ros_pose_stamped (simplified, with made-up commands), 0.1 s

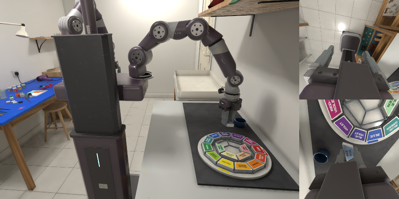R -36 -629 902, 1 0 -100, -45 89 0, 28. L 343 71 1023, 0 0 -100, 0 -100 0, 94. Base. Camera -816 -339 1342, 92 11 -38, 11 -99 -4
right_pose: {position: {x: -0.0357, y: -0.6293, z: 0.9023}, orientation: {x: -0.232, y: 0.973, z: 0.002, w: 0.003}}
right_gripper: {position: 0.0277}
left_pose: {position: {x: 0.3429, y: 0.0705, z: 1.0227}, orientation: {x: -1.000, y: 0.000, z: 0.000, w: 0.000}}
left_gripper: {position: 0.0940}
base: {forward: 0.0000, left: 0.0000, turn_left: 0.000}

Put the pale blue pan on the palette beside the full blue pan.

right_pose: {position: {x: -0.0647, y: -0.6185, z: 0.9032}, orientation: {x: -0.429, y: 0.903, z: 0.003, w: 0.003}}
right_gripper: {position: 0.0178}
left_pose: {position: {x: 0.3427, y: 0.0706, z: 1.0227}, orientation: {x: -1.000, y: 0.000, z: 0.000, w: 0.000}}
base: {forward: -0.0001, left: 0.0000, turn_left: 0.000}
